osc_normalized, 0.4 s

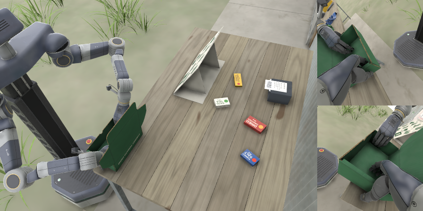R 480 -83 839, -9 -4 -100, -2 100 -4, 79, tips 15 -1 125, 21 92 126, 3 95 124, -13 88 122, -27 90 109. L 428 150 852, 1 19 -98, 3 98 20, 4, tips 16 -53 122, 21 -71 124, 4 -72 123, -13 -72 121, -27 -75 109. Base. Camera 1052 -436 1922, -35 54 -76, 89 45 -9

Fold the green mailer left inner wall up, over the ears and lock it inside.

[0.001, -0.002, -0.001, 0.000, 0.000, 0.000, -0.61, 0.000, 0.000, 0.000, 0.000, 0.000, 0.000, 0.000, 0.000, 0.000, 0.000, 0.000, 0.000, 0.000, 0.000, 0.000, 0.005, 0.000, -0.018, 0.211, -0.016, -0.010, 1.00, 0.000, 0.000, 0.000, 0.000, 0.000, 0.000, 0.000, 0.000, 0.000, 0.000, 0.000, 0.000, 0.000, 0.007, 0.000, 0.000, 0.000, 0.000]
